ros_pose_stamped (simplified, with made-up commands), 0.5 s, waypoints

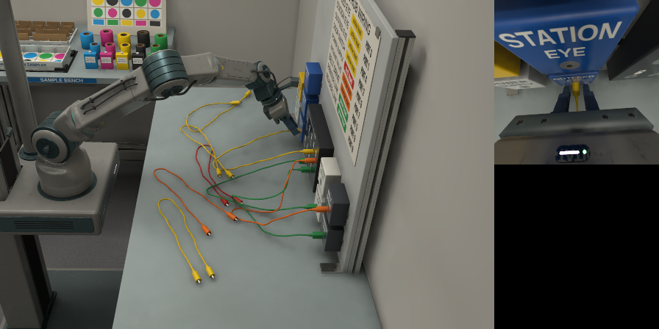R 733 183 61, 59 1 -81, 1 -100 0, 25. Base. Camera 495 -1257 968, 5 81 -59, 100 -3 4
pose: {position: {x: 0.7325, y: 0.1828, z: 0.0608}, orientation: {x: -0.951, y: -0.003, z: -0.308, w: 0.003}}
gripper: {position: 0.0246}
base: {forward: 0.0000, left: 0.0000, turn_left: 0.000}

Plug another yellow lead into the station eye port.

pose: {position: {x: 0.7024, y: 0.1870, z: 0.0899}, orientation: {x: -0.951, y: -0.003, z: -0.308, w: 0.002}}
base: {forward: -0.0001, left: 0.0000, turn_left: 0.000}
